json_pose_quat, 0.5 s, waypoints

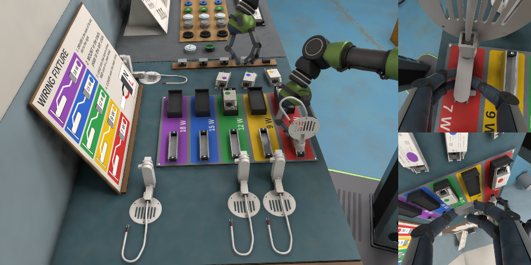R 519 13 138, -25 59 -77, -97 -15 20, 20, tips 0 -20 145, 12 23 146, -12 10 143. L 317 203 39, -21 38 -90, 93 37 -6, 19, tips 0 17 143, 12 -19 146, -12 -20 146. Base. Camera 331 999 764, 24 -68 -69, -95 -31 -3
{"right": {"position": [0.519, 0.013, 0.138], "rotation": [0.144, -0.692, 0.636, 0.310], "gripper": 0.020, "thumb": [0.000, -0.020, 0.145], "index": [0.012, 0.023, 0.146], "middle": [-0.012, 0.010, 0.143]}, "left": {"position": [0.317, 0.203, 0.039], "rotation": [0.197, -0.554, -0.803, -0.100], "gripper": 0.019, "thumb": [0.000, 0.017, 0.143], "index": [0.012, -0.019, 0.146], "middle": [-0.012, -0.020, 0.146]}, "base": [0.000, 0.000, 0.000]}

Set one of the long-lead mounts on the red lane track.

{"right": {"position": [0.521, 0.013, 0.137], "rotation": [0.143, -0.692, 0.636, 0.310], "gripper": 0.005, "thumb": [0.000, -0.008, 0.141], "index": [0.012, 0.007, 0.141]}, "left": {"position": [0.317, 0.203, 0.041], "rotation": [0.195, -0.554, -0.803, -0.099], "gripper": 0.004, "thumb": [0.000, -0.010, 0.129], "index": [0.012, 0.005, 0.136], "middle": [-0.012, 0.005, 0.136]}}
